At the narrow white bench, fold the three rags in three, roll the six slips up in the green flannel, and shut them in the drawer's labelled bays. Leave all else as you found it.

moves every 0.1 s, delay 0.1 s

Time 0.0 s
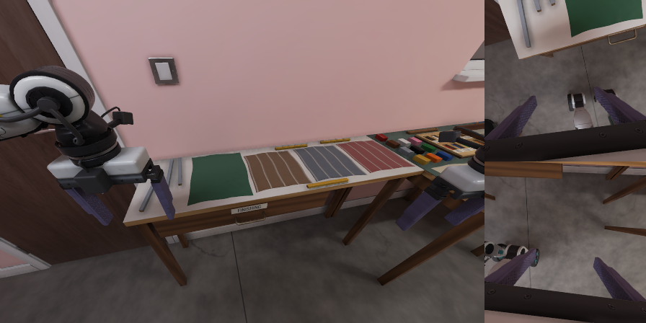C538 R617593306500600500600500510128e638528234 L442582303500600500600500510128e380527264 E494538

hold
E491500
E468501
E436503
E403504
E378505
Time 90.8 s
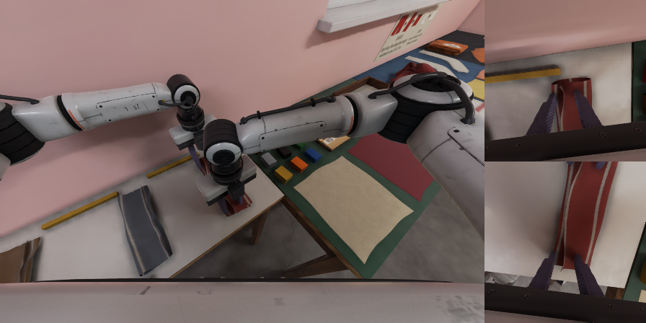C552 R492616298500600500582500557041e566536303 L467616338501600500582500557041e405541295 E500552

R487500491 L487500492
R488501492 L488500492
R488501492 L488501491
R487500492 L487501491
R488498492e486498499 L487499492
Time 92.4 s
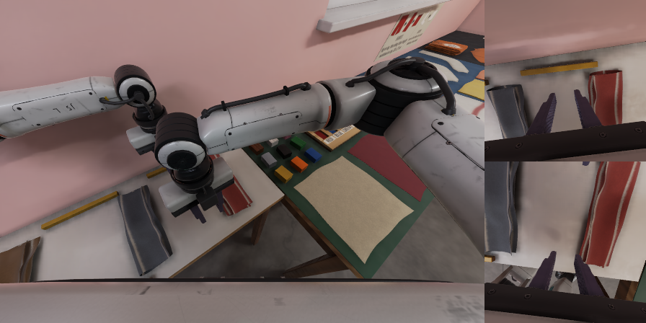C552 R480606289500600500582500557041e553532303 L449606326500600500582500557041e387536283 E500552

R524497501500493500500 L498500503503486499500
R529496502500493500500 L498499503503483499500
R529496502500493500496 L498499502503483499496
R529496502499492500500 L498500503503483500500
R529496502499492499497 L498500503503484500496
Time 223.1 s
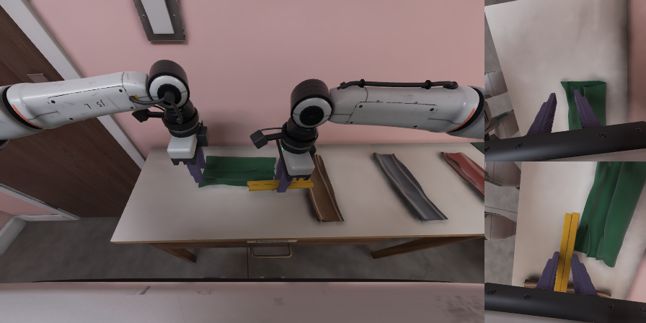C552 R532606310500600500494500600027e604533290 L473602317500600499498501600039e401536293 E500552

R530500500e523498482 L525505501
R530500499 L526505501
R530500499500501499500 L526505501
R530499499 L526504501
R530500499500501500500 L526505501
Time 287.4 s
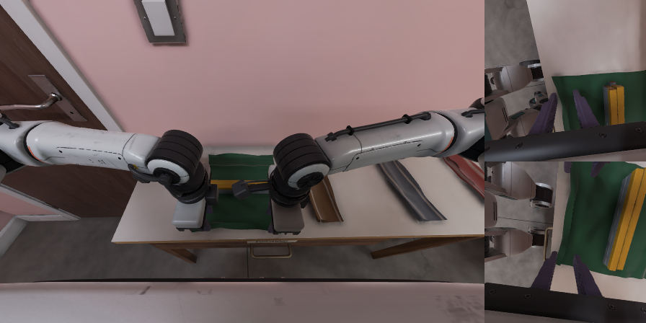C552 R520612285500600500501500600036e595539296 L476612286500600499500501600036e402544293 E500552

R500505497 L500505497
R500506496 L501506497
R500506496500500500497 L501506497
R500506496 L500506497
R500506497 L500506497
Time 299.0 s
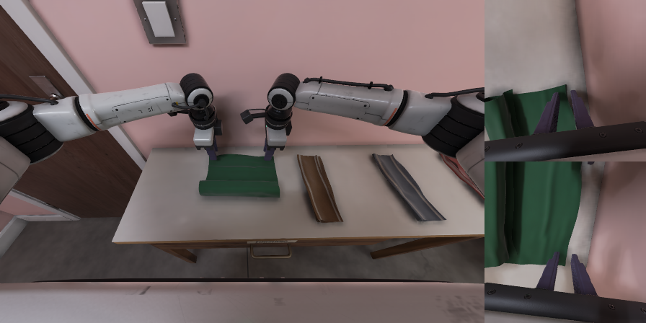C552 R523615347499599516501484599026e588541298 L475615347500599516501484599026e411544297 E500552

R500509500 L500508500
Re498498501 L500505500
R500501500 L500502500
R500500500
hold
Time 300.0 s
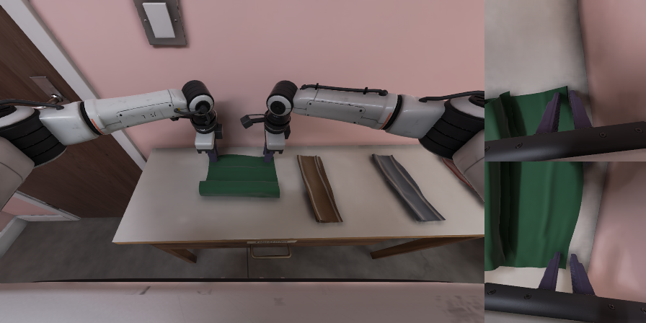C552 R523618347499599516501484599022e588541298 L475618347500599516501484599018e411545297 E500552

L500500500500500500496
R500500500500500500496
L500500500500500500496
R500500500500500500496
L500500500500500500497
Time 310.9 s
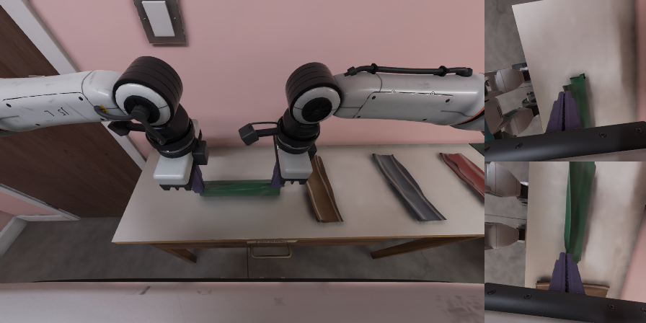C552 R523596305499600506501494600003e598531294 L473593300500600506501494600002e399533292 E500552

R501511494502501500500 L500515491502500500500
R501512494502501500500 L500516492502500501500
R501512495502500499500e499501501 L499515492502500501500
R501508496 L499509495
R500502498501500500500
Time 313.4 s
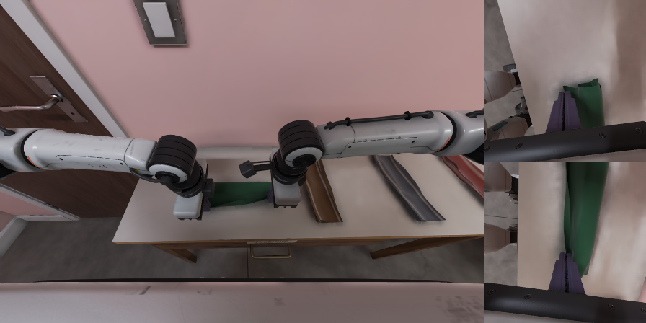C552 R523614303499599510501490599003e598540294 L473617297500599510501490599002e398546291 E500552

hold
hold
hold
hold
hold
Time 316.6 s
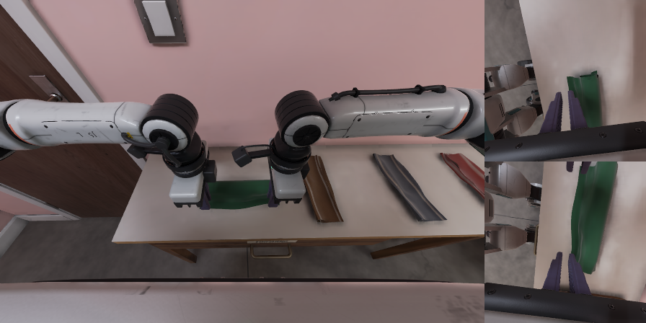C552 R521603296500600500499500600015e596534295 L476603295500600500498500600014e401538293 E500552

L499500499 B493500530
B492500538
R499500500 B490499545
B488499552
B487499559
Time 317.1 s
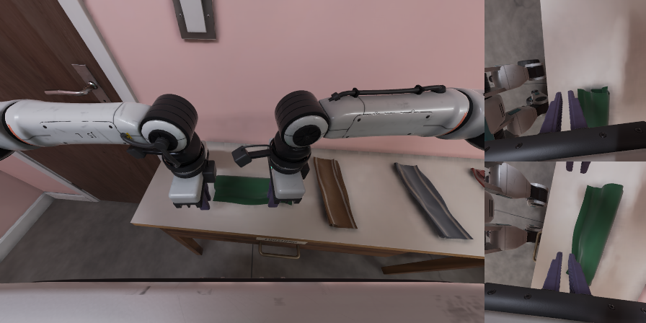C552 R520603296500600500499500600015e594534297 L476603294500600500498500600014e399538290 E500552

R500500499500499500500 B486499565
L499500500 B484499569
R500500500 B483499573
B483499577
B482499579
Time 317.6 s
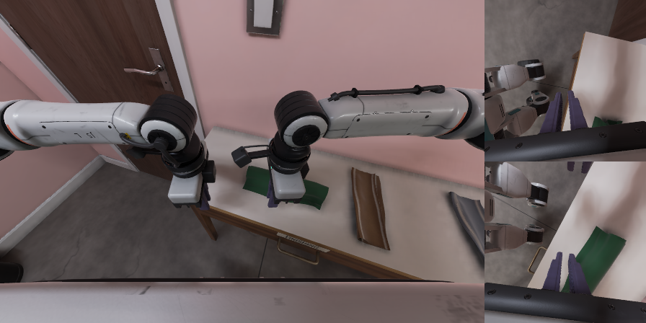C552 R520603296500600500498500600015e596534296 L476603294500600500498500600014e401538293 E500552

B482499580
B482499580
B482498580
R500500500 B482498579
B483499576
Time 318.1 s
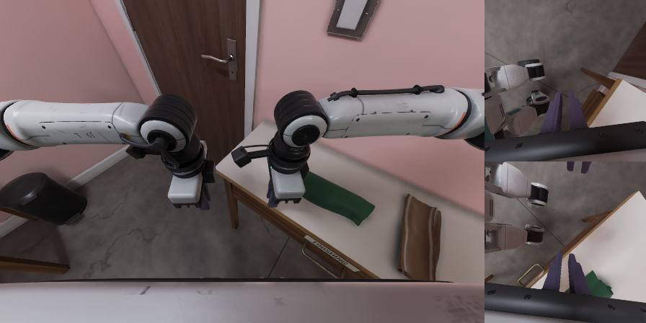C552 R520603296500600500498500600015e596534295 L476603294500600500498500600014e401538293 E500552

B484499572
B484499568
B485499564
B487500558
B489500551
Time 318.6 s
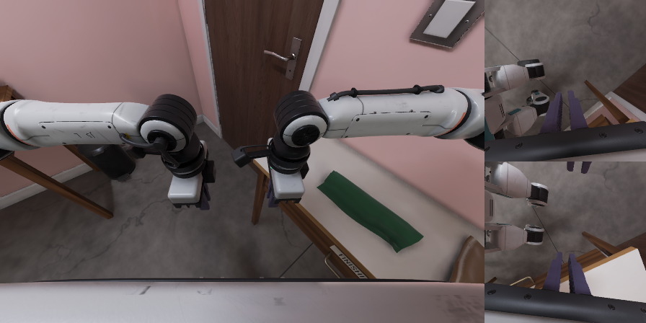C552 R520603296500600500498500600015e594534297 L476603294500600500498500600014e399538290 E500552

B490499544
L501500500 B492499536
B494500528
B496500520
R501500500 B497500511
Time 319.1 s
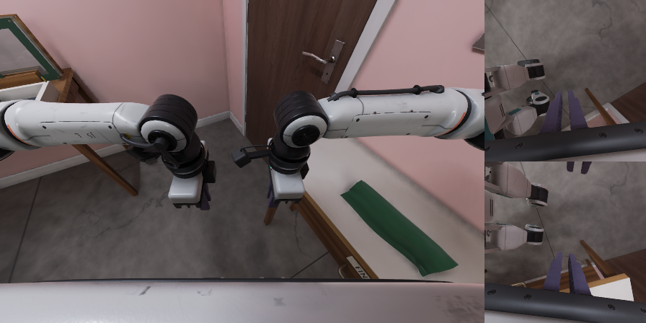C552 R520603296500600500498500600015e595534296 L476603294500600500498500600014e401538293 E500552

R501500500500501500500 L501500500 B496500504
R501500500 B488500500
B473500499
B458500499
B449500500
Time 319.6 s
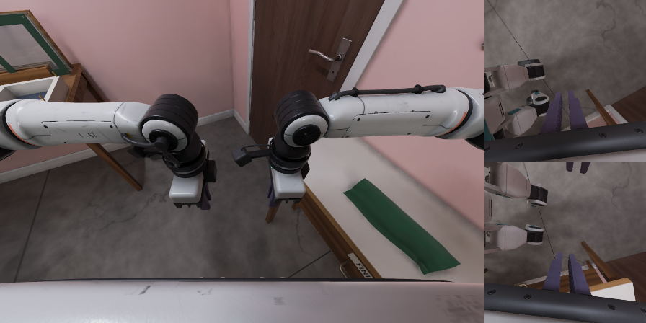C552 R521603296500600499499501600015e596534292 L476603294500600499498501600014e401538290 E500552

B446500500
B449500500
B457500500
B470500500
B485500500
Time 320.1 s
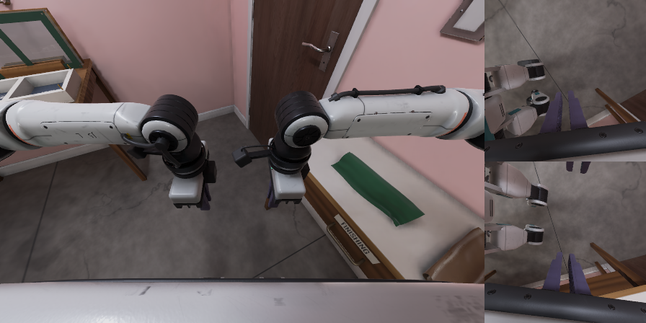C552 R521603296500600500499500600015e596534295 L476603295500600500498500600014e401538293 E500552

B497500497
B501500490
B499500481
B497500472
B495500464
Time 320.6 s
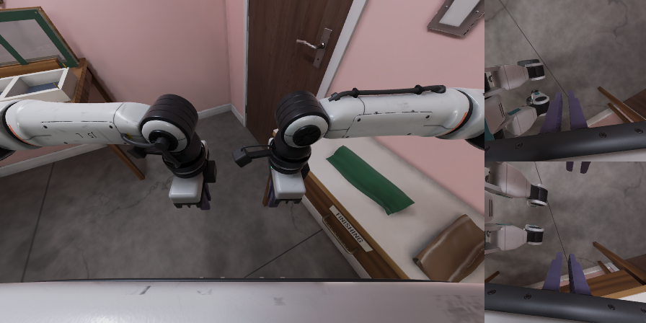C552 R521603296500600500499500600015e596534295 L476603294500600500498500600014e401538293 E500552

L501500501 B494500456
B493501449
R501500499 B492501442
B491500436
B491500431
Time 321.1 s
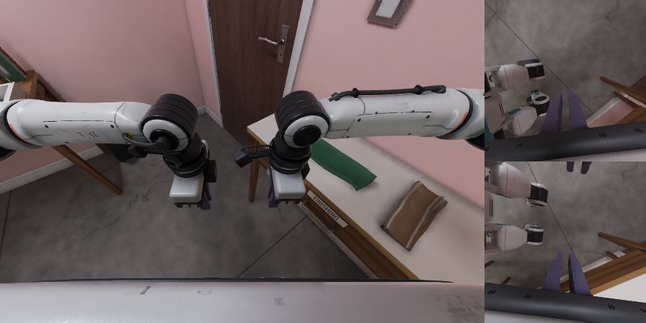C552 R521603296500600500499500600015e598534292 L476603295500600500498500600014e404538295 E500552

B491501427
L500500500 B490501424
B490501421
B490501420
B490501420
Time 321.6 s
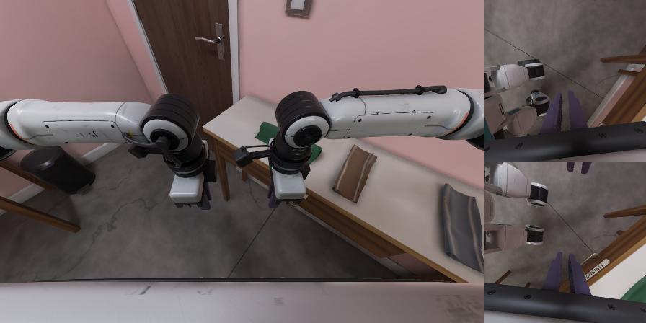C552 R521603296500600500499500600015e596534295 L476603295500600500498500600014e401538293 E500552

B490500421
B490500423
B490501426
B491501429
B492501434
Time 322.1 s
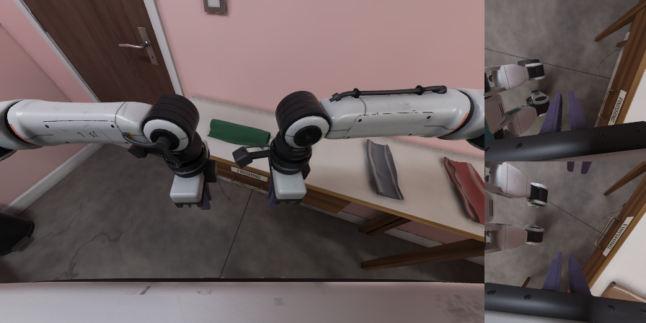C552 R521603296500600500499500600015e598534292 L476603295500600500498500600014e404538296 E500552

B492500439
B493500446
B494500453
B495500460
B496500468
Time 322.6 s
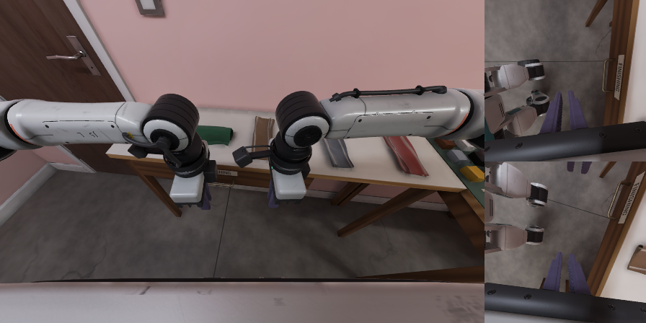C552 R521603296500600500499500600015e597534294 L476603295500600500498500600014e403538295 E500552

B497500477
R499500501 L499500500 B498500486
hold
R499500500
hold
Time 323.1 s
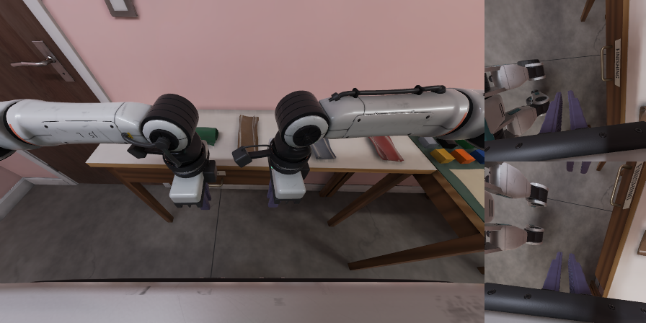C552 R521603296500600500499500600015e596534296 L476603295500600500498500600014e401538293 E500552

hold
hold
R515497503500501500510 L495506512502501500510
R530494505 L491512525503502500500
R535493506500502500500 L489514529503502500500
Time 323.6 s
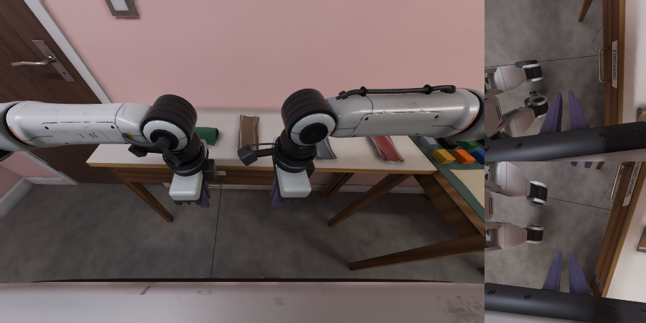C552 R527602297500600500499500600015e602534292 L474606300500600502500498600014e399539292 E500552

R535494506500502500500 L489514528504502500500
R535494506500502500500 L489514528504502500500
R535493507 L489513528504501500500
R536494508 L491515525504501500500
R537496509 L493518522503501500500
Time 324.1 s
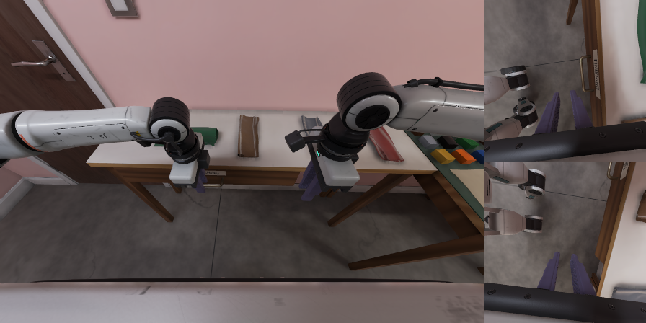C552 R547598301500600500502500600025e618533278 L468614315500600509503491600024e396543289 E500552

R538497510 L495519521503500500500
R538496511e518495474 L495519520503500500500
R538496511 L494518520503500500500
R537496511 L494518519
R536498510 L497519513
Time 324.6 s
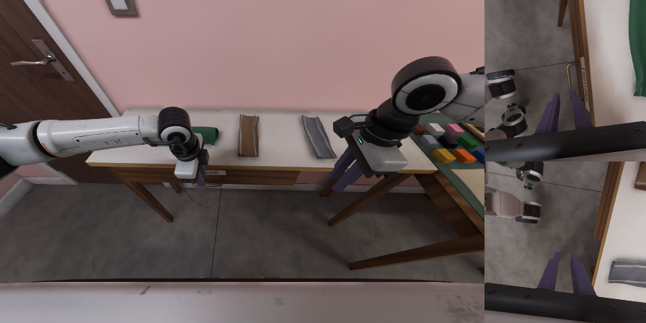C552 R566596306500600500502500600025e627531266 L466622325500599513503487599024e396546289 E500552

R535500510 L500520507501500500500
R534500510 L501520503e504505501
R534500510 L500519503
R534501510 L499519503
R532501510 L500519502
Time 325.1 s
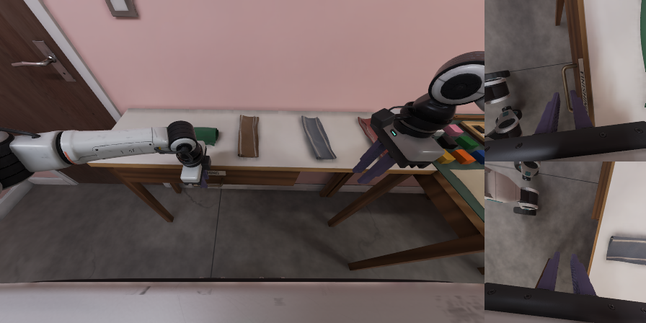C552 R587596313500600500502500600025e633533254 L465635329500599513503487599024e398551289 E500552

R519500506 L500511502
R506500502
L500500500
hold
hold
hold
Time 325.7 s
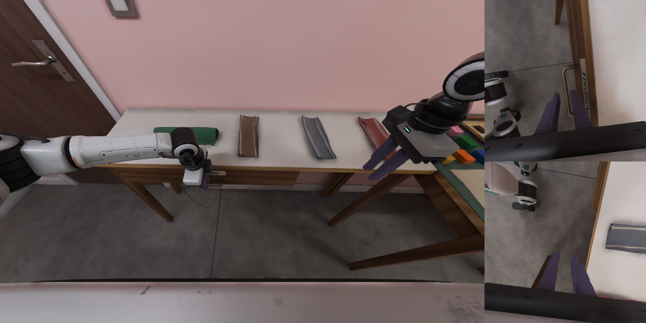C552 R592596314500600500502500600025e634533252 L465638329500599514503486599024e399553289 E500552

L500504501
L500508502
L500510502
L500509502
L500510502
L500511501
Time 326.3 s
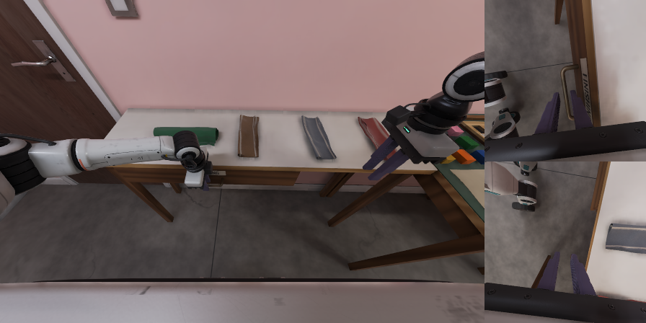C552 R592596314500600500502500600025e634533252 L465642330500599514503486599024e400554289 E500552

L500511501
L500510502
hold
L500502500
hold
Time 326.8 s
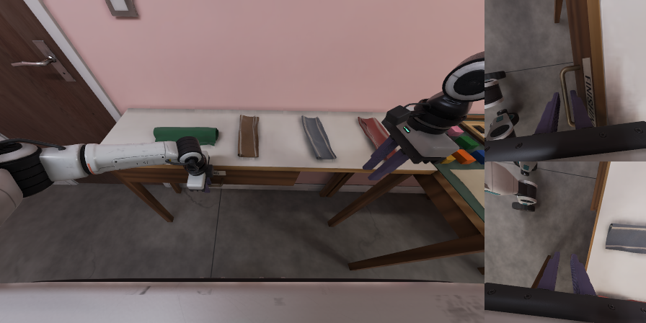C552 R592596314500600500502500600025e634533252 L465647331500599514503486599024e401557289 E500552

L500500500
L500500500500500500476
hold
hold
hold
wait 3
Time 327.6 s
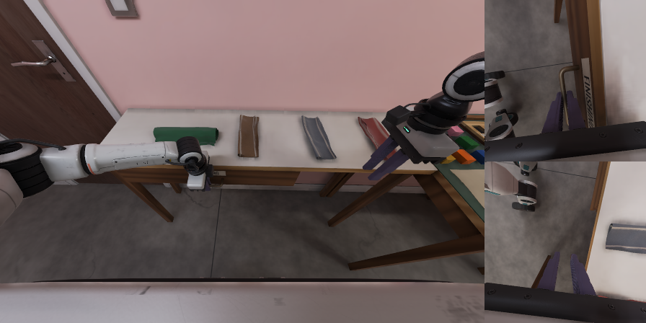C552 R592596314500600500502500600025e634533252 L465647331500599514502486599010e401557289 E500552

hold
L500500496
L500500493
L500500490
L500500490
L500500493
hold
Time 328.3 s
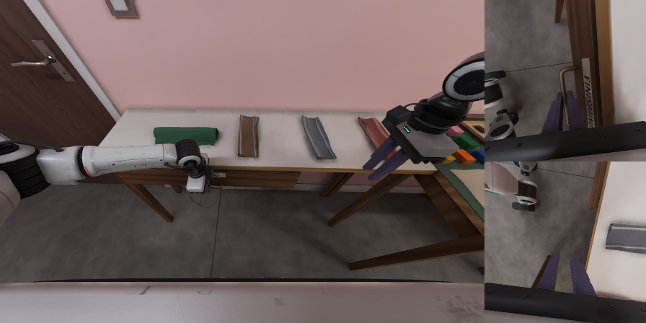C552 R592596314500600500502500600025e634533252 L465647329500599514502486599010e400557289 E500552

L500500496
hold
L500500495
L500500490
L500500484498501500500
L500500480
L500500479498501500500
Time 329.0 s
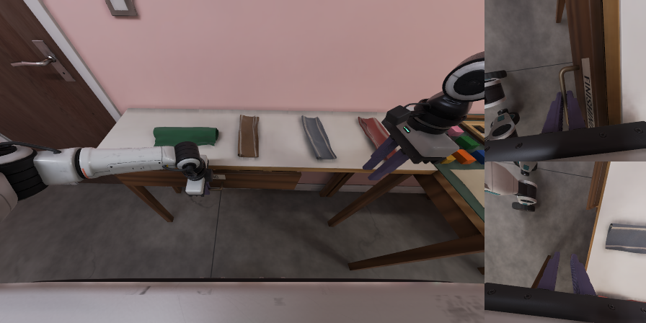C552 R592596314500600500502500600025e634533252 L465647326500599514502486599010e399557288 E500552

L499500478497501500500
L499500477496501500500
L499500476
L499500475496501501500
L500500475
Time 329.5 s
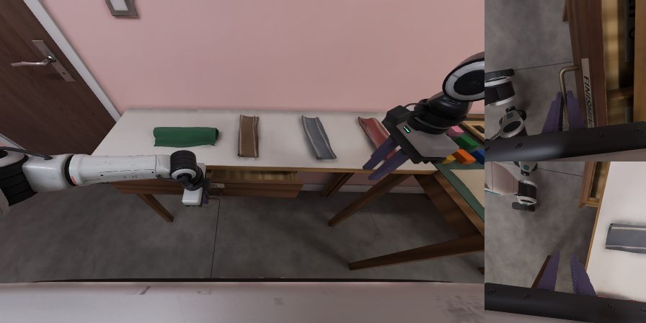C552 R592596314500600500502500600025e634533252 L465647315501599511502489599010e396558285 E500552

L500500476496501501500
L500501475496501500500
L500501475496501500500
L499501474496501500500
L500501473495501501500
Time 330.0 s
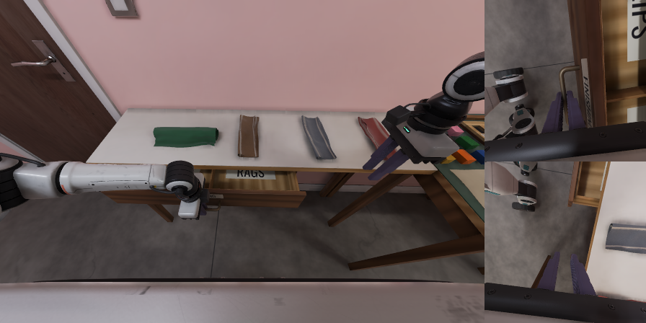C552 R592596314500600500502500600025e634533252 L465647304501600506502494600010e393559283 E500552

L499501472495501501500
L500501471495501500500
L500501471496501500500e498500498
L500501474496501500500
L500501482
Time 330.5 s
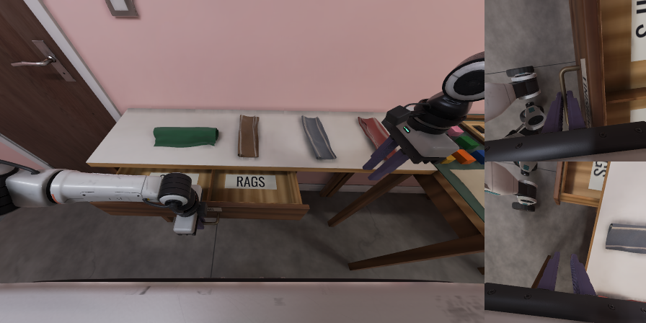C552 R592596314500600500502500600025e634533252 L464647291500600501502499600010e392560281 E500552

hold
hold
hold
L500501490497501501500
L500501485
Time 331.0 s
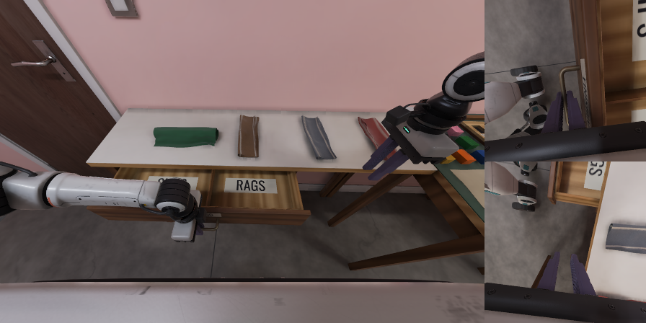C552 R592596314500600500502500600025e634533252 L464647288500600499502501600010e392560281 E500552

L500501487498501500500
hold
L500501495
hold
L500501494
L500501490498501500500
L500501485
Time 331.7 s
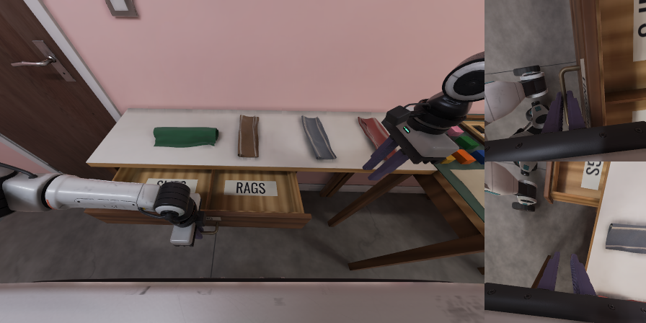C552 R592596314500600500502500600025e634533252 L464647286500600499502501600010e391560281 E500552

L500501487
L500501492498501500500
hold
hold
L500501490498501500500
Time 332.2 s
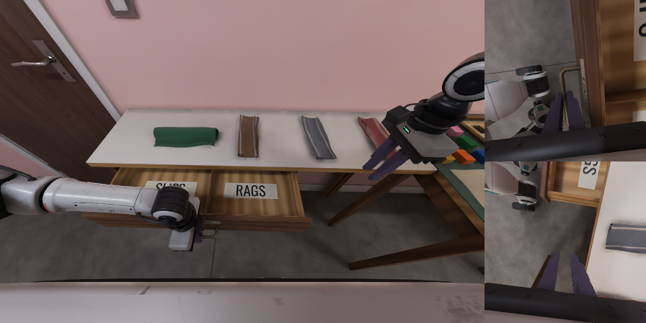C552 R592596314500600500502500600025e634533252 L464647283500600498502502600010e391561280 E500552

L500501486
L500501487
hold
hold
L500501490498501500500
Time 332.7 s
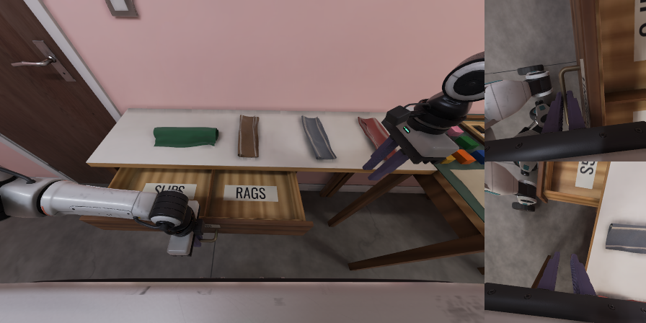C552 R592596314500600500502500600025e634533252 L464647280500600497502503600010e391561279 E500552

L500501485497501500500
L500501486
hold
hold
hold
L500501497501501500500
